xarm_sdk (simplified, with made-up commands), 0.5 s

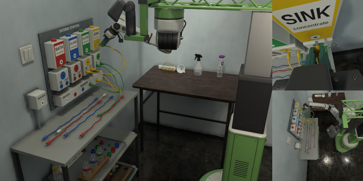R 915 -360 365, 67 0 -74, 0 -100 0, 13. Base. Camera -59 1290 842, 37 -84 -40, -92 -40 -2
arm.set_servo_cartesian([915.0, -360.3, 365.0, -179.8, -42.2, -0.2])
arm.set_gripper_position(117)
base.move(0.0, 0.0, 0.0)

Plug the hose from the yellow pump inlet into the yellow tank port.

arm.set_servo_cartesian([923.1, -359.1, 363.3, -180.3, -40.8, 0.1])
arm.set_gripper_position(0)
base.move(0.1, 0.0, 0.0)
